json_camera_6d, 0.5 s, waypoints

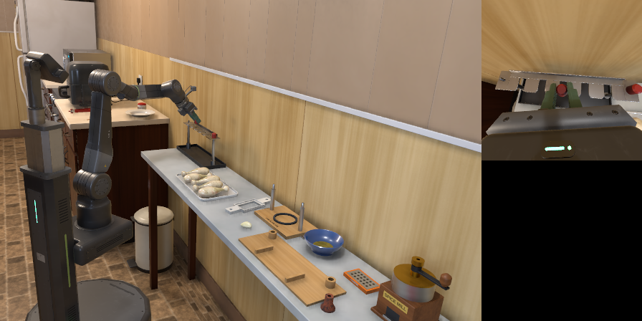R -227 -208 2152, 47 62 62, 61 27 -74, 21. Base. Camera 691, 6 -95 -31
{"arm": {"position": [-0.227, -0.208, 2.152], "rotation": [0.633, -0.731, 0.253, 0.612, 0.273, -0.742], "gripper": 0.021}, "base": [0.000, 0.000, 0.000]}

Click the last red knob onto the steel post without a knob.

{"arm": {"position": [-0.274, -0.245, 2.258], "rotation": [0.565, -0.760, 0.320, 0.711, 0.253, -0.656], "gripper": 0.000}, "base": [0.000, 0.000, 0.000]}
